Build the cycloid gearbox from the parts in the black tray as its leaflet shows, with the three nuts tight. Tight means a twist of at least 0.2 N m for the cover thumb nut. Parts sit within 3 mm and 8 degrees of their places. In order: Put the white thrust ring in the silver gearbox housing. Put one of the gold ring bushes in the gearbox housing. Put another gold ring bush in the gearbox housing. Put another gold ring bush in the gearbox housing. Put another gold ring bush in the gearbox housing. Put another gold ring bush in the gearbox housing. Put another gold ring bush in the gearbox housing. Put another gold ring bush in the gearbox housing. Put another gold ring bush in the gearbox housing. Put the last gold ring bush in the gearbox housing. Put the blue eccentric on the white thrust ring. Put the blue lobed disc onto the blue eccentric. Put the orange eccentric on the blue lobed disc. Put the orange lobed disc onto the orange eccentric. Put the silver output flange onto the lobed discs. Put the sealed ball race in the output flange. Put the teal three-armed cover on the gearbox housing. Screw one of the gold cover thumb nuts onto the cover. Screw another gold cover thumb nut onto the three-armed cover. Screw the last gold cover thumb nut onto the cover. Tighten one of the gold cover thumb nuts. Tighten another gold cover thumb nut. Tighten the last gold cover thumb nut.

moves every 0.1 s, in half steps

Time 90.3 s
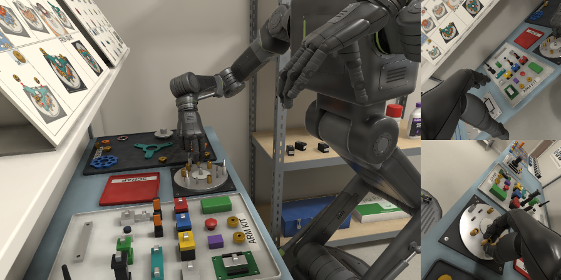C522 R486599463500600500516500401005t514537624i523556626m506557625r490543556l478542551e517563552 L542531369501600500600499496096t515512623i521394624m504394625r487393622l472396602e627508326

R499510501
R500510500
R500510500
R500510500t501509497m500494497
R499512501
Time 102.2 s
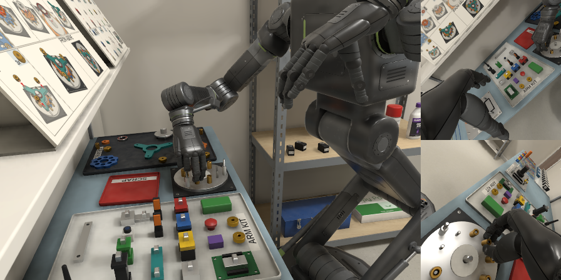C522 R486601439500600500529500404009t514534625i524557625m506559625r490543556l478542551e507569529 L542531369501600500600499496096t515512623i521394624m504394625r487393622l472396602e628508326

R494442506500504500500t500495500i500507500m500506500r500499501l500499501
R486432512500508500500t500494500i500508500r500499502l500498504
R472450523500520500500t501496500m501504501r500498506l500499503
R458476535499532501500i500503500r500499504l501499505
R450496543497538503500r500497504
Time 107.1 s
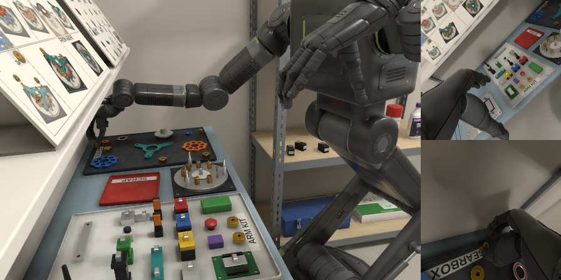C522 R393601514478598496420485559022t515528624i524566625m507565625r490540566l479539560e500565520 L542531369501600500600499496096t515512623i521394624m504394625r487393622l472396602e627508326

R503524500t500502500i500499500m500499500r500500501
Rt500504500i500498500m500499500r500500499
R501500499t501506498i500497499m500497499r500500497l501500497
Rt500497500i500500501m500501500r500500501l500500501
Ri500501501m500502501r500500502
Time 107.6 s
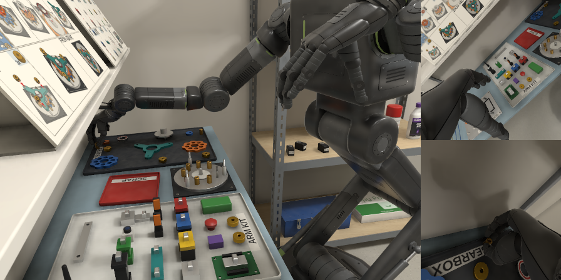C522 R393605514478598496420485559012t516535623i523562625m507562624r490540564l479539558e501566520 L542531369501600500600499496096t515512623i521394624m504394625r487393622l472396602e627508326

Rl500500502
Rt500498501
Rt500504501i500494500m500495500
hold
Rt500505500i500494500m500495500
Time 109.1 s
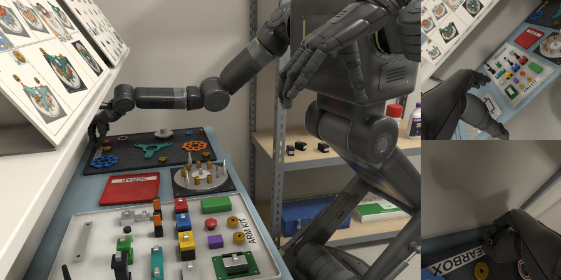C522 R393605514478598496420485559005t515536624i523555625m506558626r490540561l479540555e501566520 L542531369501600500600499496096t515512623i521394624m504394625r487393622l472396602e627508326

hold
R501488501i499495498m500494497r500501497l500501498
R501468501
R515456493501496501500
R541458478503486500500r499501498l500501498
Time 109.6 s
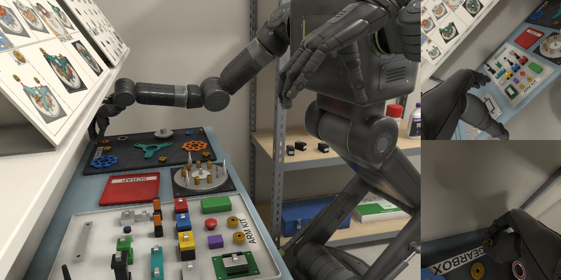C522 R395599513478597496419484557005t515536624i523555625m506557625r491541558l479541552e501566521 L542531369501600500600499496096t515512623i521394624m504394625r487393622l472396602e627508326

R567472465503474497500e546530542
R581478459503464497500
R588484455503460497500r500502499
R593486450501458496500
R593486448501460496500
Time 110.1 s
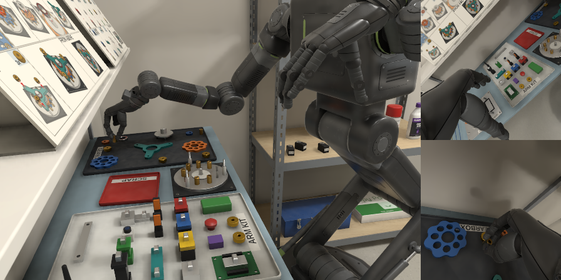C522 R416594501482598492406484529005t515536624i523554625m506557625r490543556l478542551e514574532 L542531369501600500600499496096t515512623i521394624m504394625r487393622l472396602e628508326

R593486448501458496500
R594488449501458496500
R594486449503458497500
R594486449503460497500e535498542
R594488446501460496500
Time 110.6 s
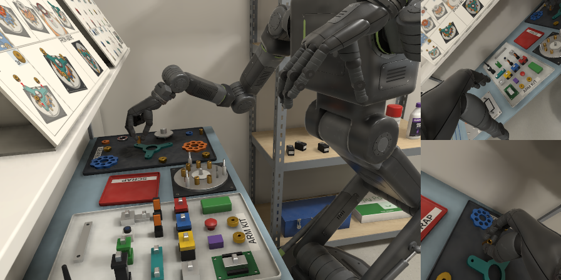C522 R440591488486599490401486494005t515536624i523554625m506557625r490543556l478542551e526576542 L542531369501600500600499496096t515512623i521394624m504394625r487393622l472396602e628508326

R593488448501458496500
R593486448501458496500
R593486448501458496500
R594488446501460496500
R591488449503460497500
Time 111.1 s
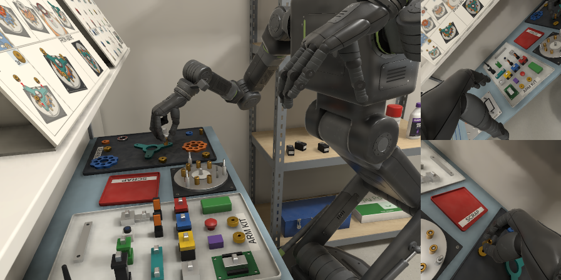C522 R462588476492599488408488463005t515536624i523554625m506557625r490543556l478542551e531575549 L542531369501600500600499496096t515512623i521394624m504394625r487393622l472396602e628508326

R593490448503458497500
R593492448500458497500
R591496449499460496500
R591498449497460497500
R593498448497460497500
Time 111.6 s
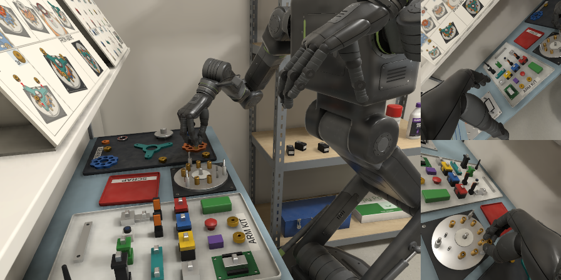C522 R488586462499599487429490431005t515536624i523554625m506557625r490543556l478542551e533574550 L542531369501600500600499496096t515512623i521394624m504394625r487393622l472396602e628508326

R580508455497464497500
R564526462497470497500
R539542477499482499500
R518550490499492499500
R504542499
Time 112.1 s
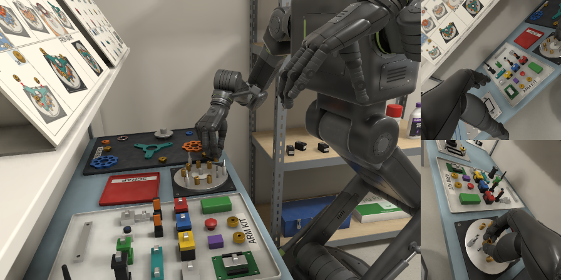C522 R500595455503599486442490419005t515536624i523554625m506557625r490543556l478542551e538576550 L542531369501600500600499496096t515512623i521394624m504394625r487393622l472396602e628508326

R499522501
hold
R499500501t500511496i499496499
hold
hold
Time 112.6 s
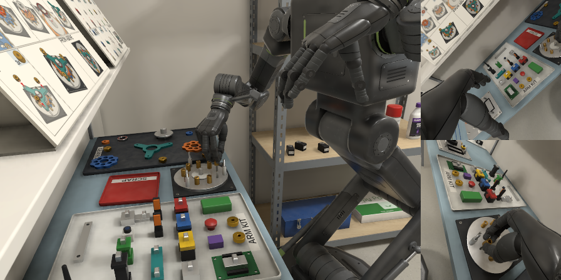C522 R500596455503599486442490419005t515537624i524555626m506558625r490543556l478542551e539576551 L542531369501600500600499496096t515512623i521394624m504394625r487393622l472396602e628508326

hold
R497500500
R494500500
hold
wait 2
R499500501
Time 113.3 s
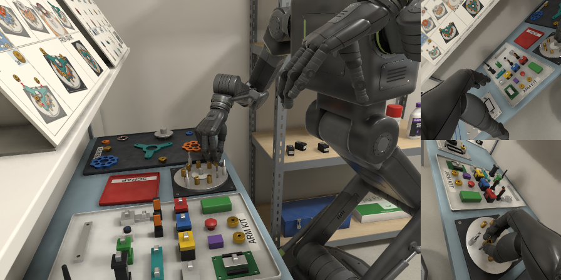C522 R500596455503599486442490419005t515537624i524555626m506558625r490543556l478542551e539576551 L542531369501600500600499496096t515512623i521394624m504394625r487393622l472396602e628508326

R501500504
R501504504
R500506503
R499510501
R499510501
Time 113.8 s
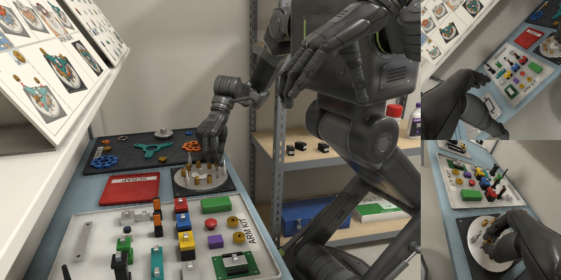C522 R500598455503599485442490419005t515537624i524555626m506558625r490543556l478542551e540576551 L542531369501600500600499496096t515512623i521394624m504394625r487393622l472396602e628508326

R499510501
R499510501
R497512500
R497510500
R497510500
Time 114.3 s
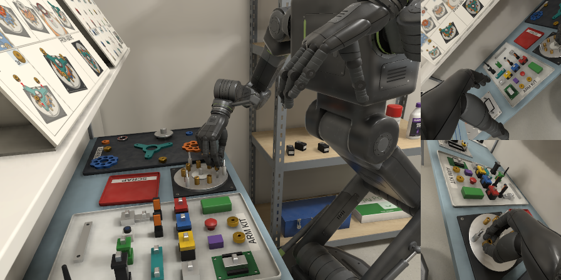C522 R500601455503599485442490419005t515536624i524555626m506558625r490543556l478542551e541576552 L542531369501600500600499496096t515512623i521394624m504394625r487393622l472396602e628508326

R499510501
R499512501
R497512500
R497508500t500510497m500493497
hold
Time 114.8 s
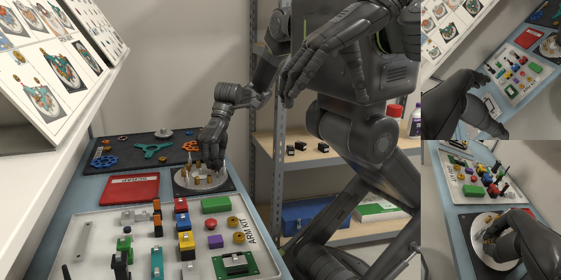C522 R500603455502599485442489419005t515536624i524555626m507557625r490543556l478542551e542576552 L542531369501600500600499496096t515512623i521394624m504394625r487393622l472396602e628508326

R497500500
hold
R499500501
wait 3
R497500500t500506498i500498499m500496498
R497498500t500501500i500499500m500499500
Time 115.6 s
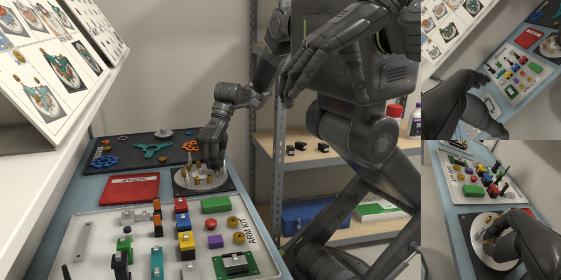C522 R500603455503599486442490419005t515536624i524555626m507557625r490543556l478542551e542576552 L542531369501600500600499496096t515512623i521394624m504394625r487393622l472396602e628508326

R497496500t500499500i500501500m500501500
R499492501t500499500i499502500m500502500
R499480501t500498500i499502500m500502500
R499462501t500498500i500503500m500503500
R496440504500498500500t500493500i500510500m500507500r500499502l500499501
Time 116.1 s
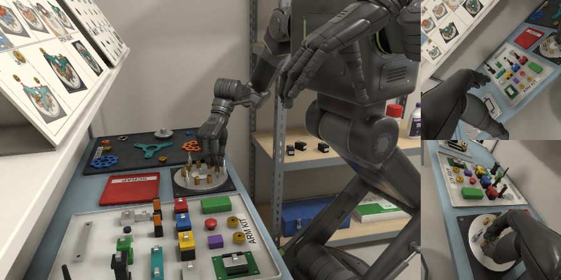C522 R500600455503599485442490419010t515533624i523557626m507560625r490543556l478542551e541576552 L542531369501600500600499496096t515512623i521394624m504394625r487393622l472396602e628508326

R490430513501492501500t500495500i500509500m500506500r500498506l501498505
R478454531501482504500r500499504l500499504
R468486550501472504500i500501500r500497504l500499503
R463504564501466504500r500498504l500500502
R461506568501462504500e483418570
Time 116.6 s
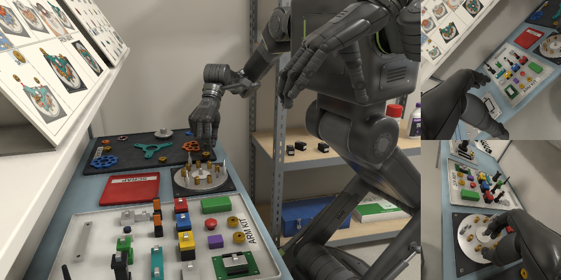C522 R495590465502599487458489410023t515528624i523566626m507566625r490539562l478540556e532564562 L542531369501600500600499496096t515512623i521394624m504394625r487393622l472396602e628508326

R461506568501462504500l501500502e487422557
R461508568503460506500r500500502l500500502e488428547
R467508568504462504500l500500502e489436537
R470508571503462503500r500501501e493448527
R473508571503460503500r500501501
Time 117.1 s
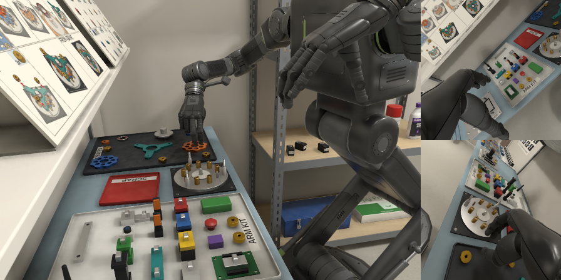C522 R487592480502600490487491401023t515528624i523566626m507566625r490539565l478540559e529547574 L542531369501600500600499496096t515512623i521394624m504394625r487393622l472396602e628508326

R476508571501460504500
R481508571503460506500l501499501
R486506572504460504500
R490508574504460504500
R494508572504460501500
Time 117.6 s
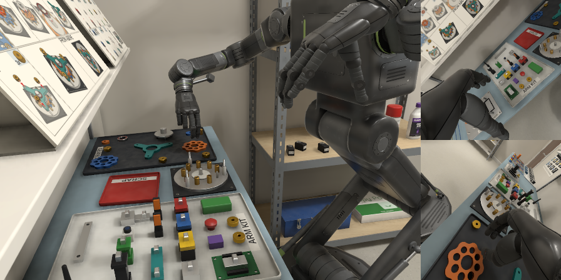C522 R482594501501600493525493403023t515528624i523566626m507566625r490540566l479539560e529540577 L542531369501600500600499496096t515512623i521394624m504394625r487393622l472396602e628508326

R498508574504460501500
R500508575504460501500
R504510576504460501500
R507508576506460503500
R510508576506460503500
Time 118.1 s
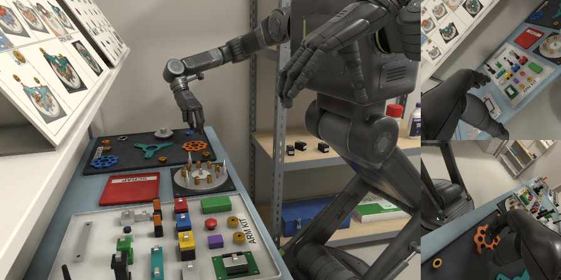C522 R482596520500600496556497417023t515528624i523566626m507566625r490540566l479539560e529535579 L542531369501600500600499496096t515512623i521394624m504394625r487393622l472396602e628508326

R512508576504460501500
R514508575504462501500
R515508570504464501500
R511512555504472501500
R506516534503482500500
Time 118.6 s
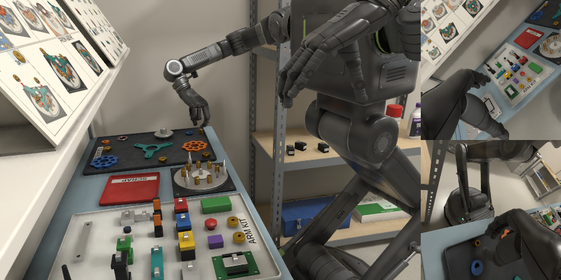C522 R486599538499600499579500439023t515528624i523566626m507566625r490540566l479539560e529528581 L542531369501600500600499496096t515512623i521394624m504394625r487393622l472396602e628508326

R503512514
hold
hold
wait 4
R500498497
hold
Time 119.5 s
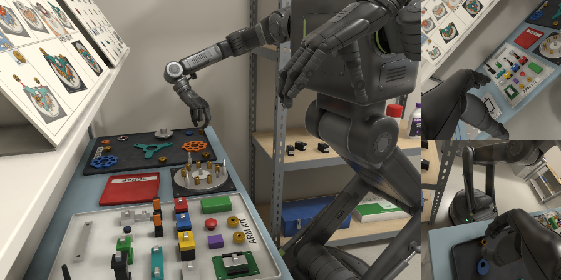C522 R486600540500600500581500442023t515528624i523566626m507566625r490540566l479539560e529529581 L542531369501600500600499496096t515512623i521394624m504394625r487393622l472396602e628508326

hold
hold
R500510500
R503520500501500499500
R501522499
R500518500
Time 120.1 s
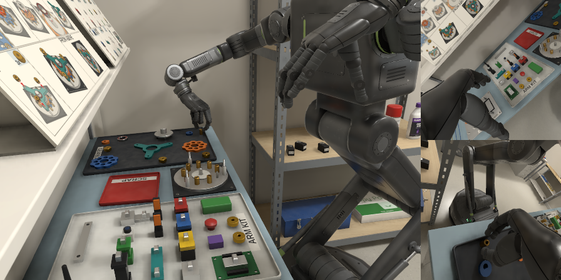C522 R487603540500600500581500442023t515528624i523566626m507566625r490540566l479539560e530532580 L542531369501600500600499496096t515512623i521394624m504394625r487393622l472396602e628508326

R499512499
hold
hold
R500498500
hold
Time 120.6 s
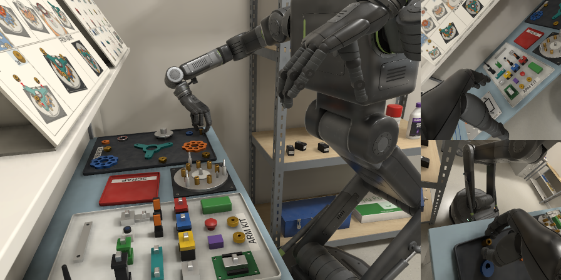C522 R487605540500600500581500442023t515528624i523566626m507566625r490540566l479539560e530533580 L542531369501600500600499496096t515512623i521394624m504394625r487393622l472396602e628508326

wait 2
Rt500503500i500496500m499497500
Rt500505500i500494500m499495500
Rt500505500i500494500m500495500
Rt500505500i500494500m500495500
Rt500504500i500494500m500495500
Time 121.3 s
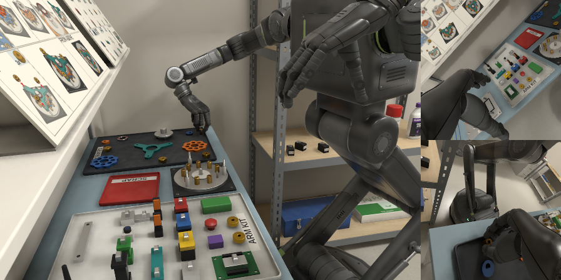C522 R487605540500600500581500442010t515534624i523558626m506560626r490540566l479539560e530533580 L542531369501600500600499496096t515512623i521394624m504394625r487393622l472396602e628508326

Rt500504500i500493500m500495500
Rt500500499i500496500m500494500
Rt500504499i500497499m500498499
Rt501510497i499497498m500498498r500500498l500501498
Rt502515496i499496498m500497497r500500497l500500497
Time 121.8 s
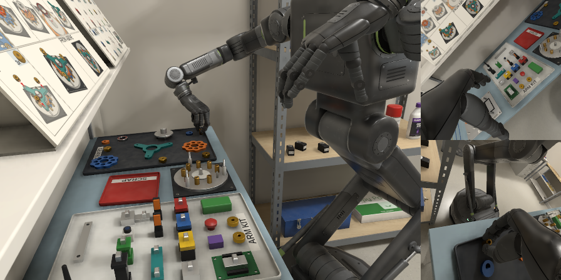C522 R487605540500600500581500442006t515535624i524554626m506557626r490540566l479539559e530533580 L542531369501600500600499496096t515512623i521394624m504394625r487393622l472396602e628508326

R499496499t501513496i499495498m500495497r500500497l501500497
R500480497i499493497m500493497r500500497l501500497
R500464489r500500497
R506460456500502500500i498494498m499493497r500500497l500500498
R510470421500506500500r500500497l500500498
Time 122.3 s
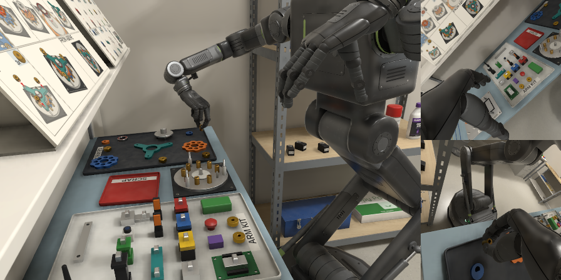C522 R487599537500600500581500441004t515536624i524554625m507558625r490540561l479539555e529530580 L542531369501600500600499496096t515512623i521394624m504394625r487393622l472396602e628508326

R513478398500508500500
R512482392500510500500r500501497l500501498
R515482389500510500500
R515482389500510500500
R514482391499508499500r499501499l500501499
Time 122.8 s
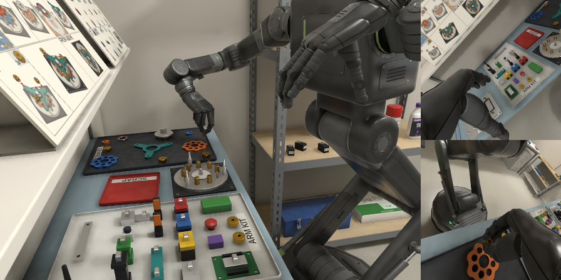C522 R491594507500600501576501434004t515536624i524554626m506558625r491541557l479540552e525542574 L542531369501600500600499496096t515512623i521394624m504394625r487393622l472396602e628508326

R514482391497508500500
R514482391499508501500
R517482391500510500500r500502499l500501499
R517484391499510499500
R515484392499508499500
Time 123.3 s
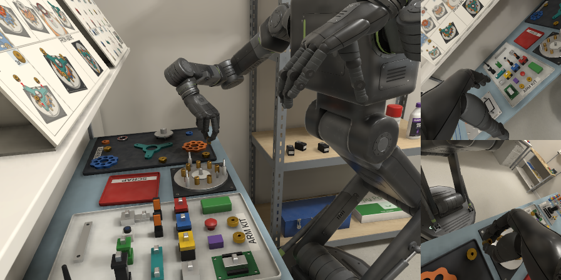C522 R495590480501600501570500429004t515536624i524554626m506558625r490543556l478542551e516557559 L542531369501600500600499496096t515512623i521394624m504394625r487393622l472396602e628508326

R514482391499508501500
R512482392499510501500
R514484391499510501500
R514492397499508499500
R513512412499506499500
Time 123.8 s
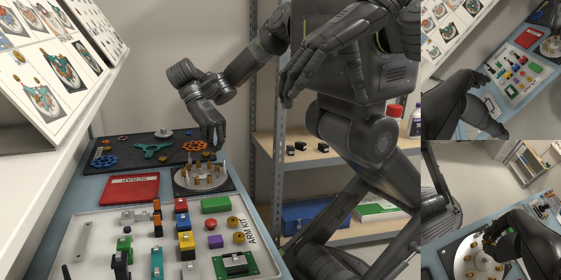C522 R499588453501600501565500424004t515536624i524554626m506558625r490543556l478542551e507565537 L542531369501600500600499496096t515512623i521394624m504394625r487393622l472396602e628508326

R509534436499506501500
R507546467499504501500
R501546490
R499530501
hold
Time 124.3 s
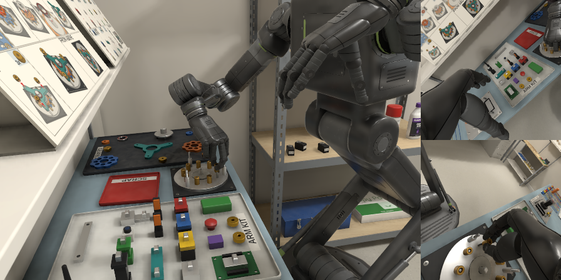C522 R500597446500600501563500423004t515536624i524554626m506558625r490543556l478542551e509570530 L542531369501600500600499496096t515512623i521394624m504394625r487393622l472396602e628508326

R500500503
hold
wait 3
R499498504
hold
hold
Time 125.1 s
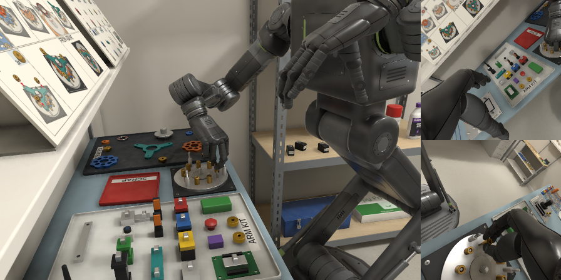C522 R500597447500600500563500423004t515536624i524554626m506558625r490543556l478542551e509570531 L542531369501600500600499496096t515512623i521394624m504394625r487393622l472396602e628508326

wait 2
R501502501
R501504501
R501506501
R499508501
R499510501
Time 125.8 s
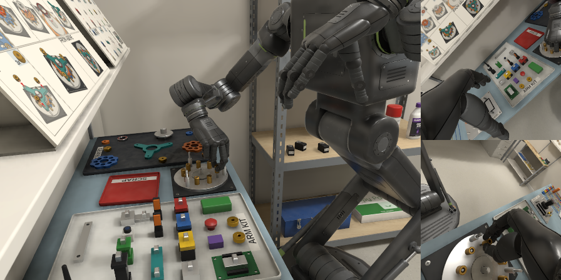C522 R500598447500600500563500423004t515536624i524554626m506558625r490543556l478542551e510570531 L542531369501600500600499496096t515512623i521394624m504394625r487393622l472396602e628508326

R499510501
R500510500
R500510500
R500510500
R499508501
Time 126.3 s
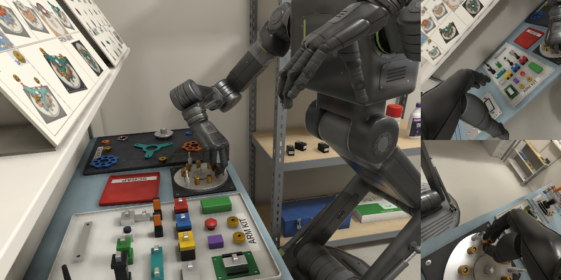C522 R500601447500600500563500423004t515536624i524554626m506557625r490543556l478542551e511571532 L542531369501600500600499496096t515512623i521394624m504394625r487393622l472396602e628508326

R500508500
R500510500
R500510500
R500508500
R499498501
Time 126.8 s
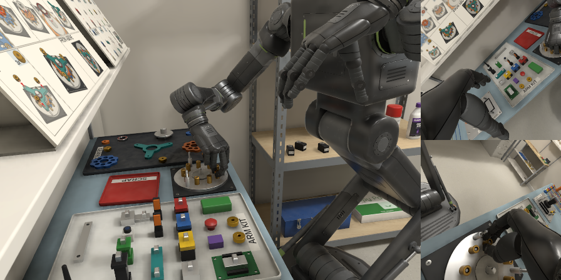C522 R500603447500600500563500423004t515536624i524553625m506556625r490543556l478542551e511571532 L542531369501600500600499496096t515512623i521394624m504394625r487393622l472396602e628508326

hold
hold
hold
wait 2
R500498500t501510497i499496498m500496498
Rt500504499i500498499m500498499
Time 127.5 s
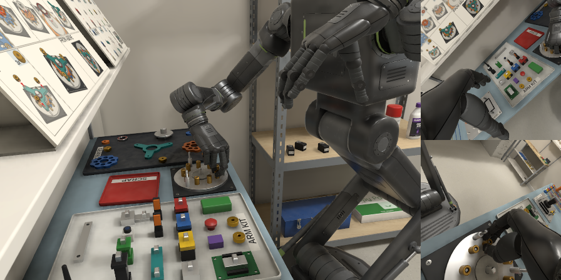C522 R500603447500600500563500423004t515536624i524554625m506557625r490543556l478542551e511571532 L542531369501600500600499496096t515512623i521394624m504394625r487393622l472396602e628508326

R500496500t500499500i500501500m500501500
R500490500t500499500i500501500m500501500
R499478501t500499500i500502500m500502500
R497464503t500498500i500502500m500502500
R496444510t500495500i500506500m500505500r500499501l500500501
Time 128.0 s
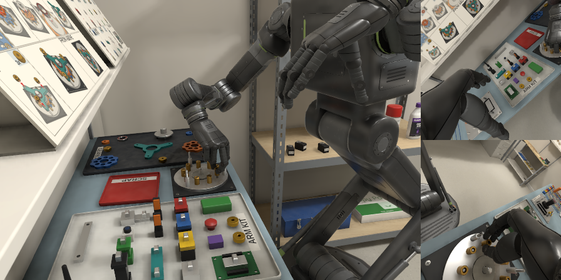C522 R500600447500600500563500423009t515533625i524556625m506559625r490543556l478542551e510570532 L542531369501600500600499496096t515512623i521394624m504394625r487393622l472396602e628508326

R495432523500498500500t500494500i500510500m500507500r500498504l500498504
R485452555500494500500t500496500m500505500r500499503l500499503
R476480588500490500500r500499506l500499504
R471502608501486499500r500499505l500500503
R469510609501486499500r500500504l501498504
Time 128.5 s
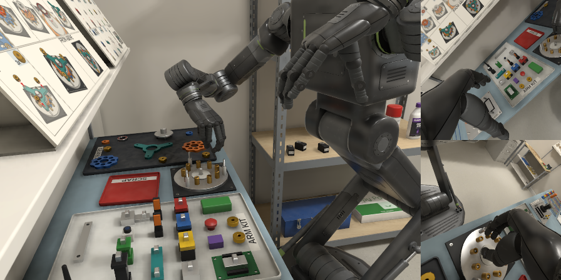C522 R496589462499600500568500427023t515528625i524566625m506566625r490541563l478541556e509563543 L542531369501600500600499496096t515512623i521394624m504394625r487393622l472396602e628508326

R469516609501486499500r500500502
R472516607500486500500r500500502l501499503
R471516608500488500500
R471514608500488500500
R471514608500488500500
